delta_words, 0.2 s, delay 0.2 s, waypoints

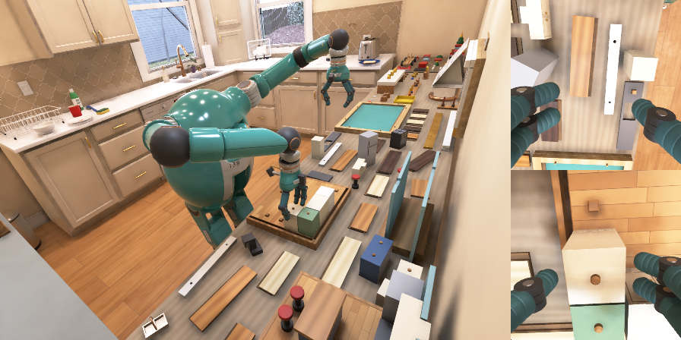R 48 537 649, 1 100 0, 57 0 82, 62, tips 0 -40 145, 12 39 147, -12 39 147. L 291 358 1074, 0 100 0, -81 0 58, 59, tips 0 38 145, 12 -37 147, -12 -37 146. Base. Camera 639, -7 51 86, 99 13 0

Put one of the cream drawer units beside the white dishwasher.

R left 1 up 32 near 16 ccw 10 open 6t500497500i500503500m500503500 L right 0 tipleft 1 open 1t500500500i500500500m500500500 B500500500
